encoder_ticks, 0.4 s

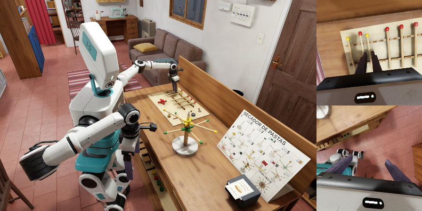R joints 0 116 31 122 -51 99 -137, 295 -327 290, 0 0 -100, 0 -100 0, 128. L joints 105 73 -121 46 104 -71 3, 447 717 63, 15 10 -98, 52 -85 0, 17. Torso joints 378. Base. Camera 449 -853 949, -8 82 -56, 99 11 1
2045,3370,2404,3434,1467,3177,485,128,3239,2873,669,2572,3237,1243,2081,17,378,0,0,2048

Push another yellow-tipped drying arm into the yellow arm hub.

2044,3371,2405,3434,1467,3176,484,128,3216,2868,672,2566,3248,1258,2078,17,378,0,0,2048
